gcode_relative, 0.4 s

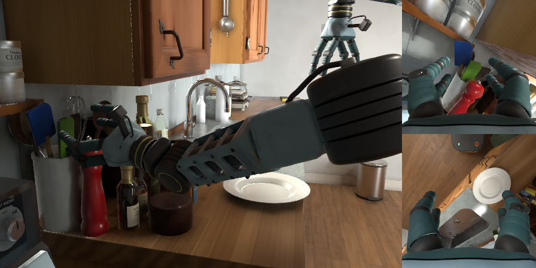R 411 15 355, 0 0 -100, 0 100 0, 112, tips 19 -66 131, 19 66 131, -19 66 131, -19 -66 131. L 430 673 258, 85 50 18, 36 -79 49, 67, tips 19 42 131, 19 -41 131, -19 -41 131, -19 42 131. Camera -243 803 397, 85 -48 -22, -49 -87 0

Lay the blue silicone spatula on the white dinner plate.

T2 G91 G1 X3.9 Y4.5 Z4.1 A0.5 B-4.3 C3.2 S66.8
